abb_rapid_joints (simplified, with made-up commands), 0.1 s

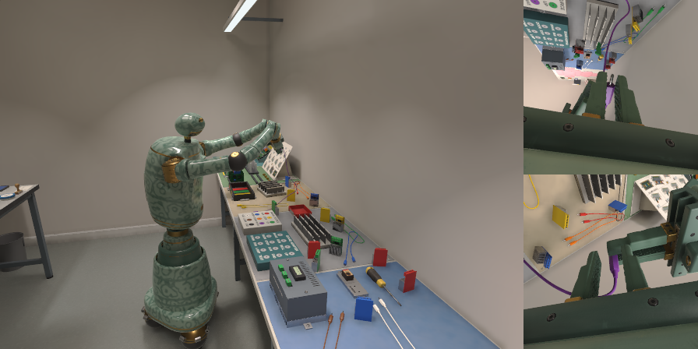R joints 108 7 -65 63 127 -85 62, 598 96 364, 13 73 -67, -39 66 64, 27. L joints 107 45 -70 91 126 -75 -3, 609 127 349, 39 -67 -63, 91 38 16, 11. Torso joints 253. Base. Camera 564 -1663 730, -3 96 -28, 100 3 -1
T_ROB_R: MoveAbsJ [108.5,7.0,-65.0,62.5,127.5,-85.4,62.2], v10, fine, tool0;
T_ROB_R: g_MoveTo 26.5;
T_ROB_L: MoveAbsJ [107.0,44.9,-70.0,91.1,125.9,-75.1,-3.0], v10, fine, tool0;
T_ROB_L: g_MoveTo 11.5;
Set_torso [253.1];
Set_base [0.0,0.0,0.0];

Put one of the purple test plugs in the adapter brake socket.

T_ROB_R: MoveAbsJ [109.2,3.3,-64.5,55.0,127.8,-86.5,58.8], v300, fine, tool0;
T_ROB_L: g_MoveTo 0.1;
Set_base [0.0,0.1,0.0];
